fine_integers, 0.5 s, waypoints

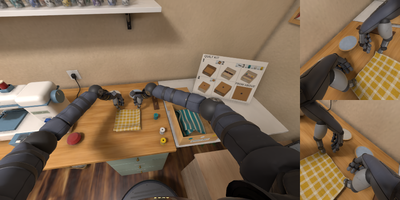R 637 9 45, -19 21 -96, 93 35 -11, 24, tips 15 27 124, 21 66 125, 4 66 125, -12 67 122, -28 69 109. L 650 125 43, -22 -16 -96, -89 45 12, 24, tips 15 -27 125, 21 -66 125, 4 -66 125, -13 -67 122, -28 -69 109. Base. Head -8 48. Camera 130 -11 658, 66 -9 -74, -14 -99 0
63667,871,4487,-16495,-23361,-871,2433,1516,2696,12407,2078,6628,12508,418,6629,12504,-1236,6700,12188,-2794,6852,10915,64953,12535,4308,15241,-24305,351,2385,1534,-2734,12451,2104,-6623,12517,390,-6616,12514,-1265,-6667,12181,-2766,-6877,10920,0,0,0,-1389,8360

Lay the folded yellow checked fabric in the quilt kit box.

64615,557,6592,-16872,-24034,-1654,2413,1523,2680,12404,2076,6636,12506,421,6563,12498,-1230,6638,12183,-2793,6871,10917,65869,12779,6440,15524,-24999,1144,2365,1540,-2719,12448,2101,-6631,12516,392,-6624,12511,-1224,-6639,12178,-2762,-6901,10922,-13,1,1,-1380,8358
